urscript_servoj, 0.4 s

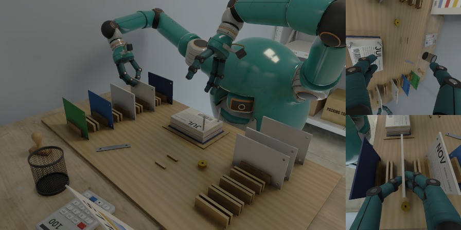R joints 108 127 -81 117 148 -78 9, 348 -341 107, 0 65 -76, 100 1 0, 0, tips 0 -8 145, 12 9 146, -12 8 147. L joints 156 55 -73 128 -78 93 111, 377 21 219, 57 -4 -82, 82 5 57, 115, tips 0 67 145, 12 -66 147, -12 -65 147. Torso joints 375. Base. Camera 962 488 512, -62 -62 -48, -71 70 2
servoj([1.8931, 2.2130, -1.4066, 2.0362, 2.5791, -1.3650, 0.1510]) # right
rq_move(255) # right
set_thumb([0.000, -0.008, 0.145]) # right
set_index([0.012, 0.009, 0.146]) # right
set_middle([-0.012, 0.008, 0.147]) # right
servoj([2.7143, 0.9532, -1.2820, 2.2363, -1.3686, 1.6146, 1.9318]) # left
rq_move(22) # left
set_thumb([0.000, 0.067, 0.145]) # left
set_index([0.012, -0.066, 0.147]) # left
set_middle([-0.012, -0.065, 0.147]) # left
set_torso([0.375])
set_base([0.000, 0.000, 0.0000])

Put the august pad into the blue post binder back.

servoj([1.9444, 2.1747, -1.2214, 2.0252, 2.6284, -1.4590, 0.3547]) # right
rq_move(254) # right
set_thumb([0.000, 0.017, 0.131]) # right
set_index([0.012, -0.009, 0.137]) # right
set_middle([-0.012, -0.012, 0.137]) # right
servoj([2.8031, 0.7591, -1.3493, 2.2426, -1.5185, 1.6832, 2.0810]) # left
rq_move(21) # left
set_index([0.012, -0.065, 0.147]) # left
set_middle([-0.012, -0.066, 0.147]) # left
